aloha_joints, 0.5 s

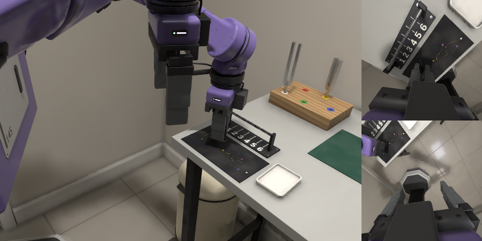R joints 151 44 63 110 -7 -117 96, 391 -163 966, 0 0 -100, 0 -100 0, 94. L joints 120 6 57 75 -27 -87 43, 540 -2 776, 1 0 -100, -60 -80 0, 14. Torso joints 519. Base. Camera 314 -558 1186, 20 82 -54, 98 -21 5
[2.086, 0.101, 0.999, 1.306, -0.474, -1.516, 0.747, 0.15, 2.633, 0.771, 1.095, 1.914, -0.114, -2.039, 1.675, 1.00, 0.519, 0.000, 0.000, 0.000]

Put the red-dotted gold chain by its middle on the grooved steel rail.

[2.069, 0.103, 0.991, 1.313, -0.486, -1.498, 0.731, 0.15, 2.633, 0.772, 1.095, 1.914, -0.114, -2.039, 1.675, 1.00, 0.519, 0.000, 0.000, 0.000]
